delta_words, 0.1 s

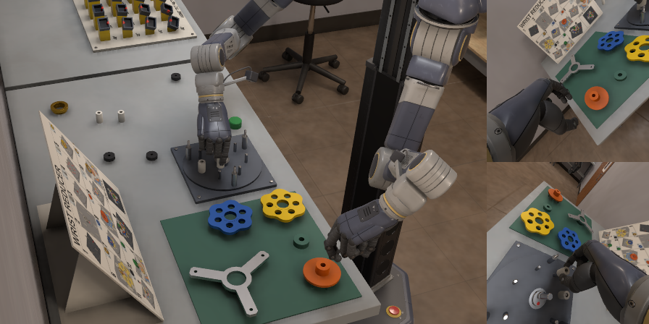R -15 1047 1316, 0 100 0, 18 0 -98, 6, tips 16 32 124, 16 59 125, 7 45 63, -10 43 56, -22 42 51. L 251 992 962, 0 100 0, 100 0 9, 41, tips 15 -19 124, 23 -75 125, 7 -75 126, -10 -40 66, -22 -39 60. Base. Camera 1125, 2 63 78, 100 -4 0

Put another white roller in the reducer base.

R right 0 tipaway 0 close 6t501510497i501491497m500500500r500499500l500500500 L right 0 close 1t500500500i500500500m500500500r500500499l500500499 B500500500
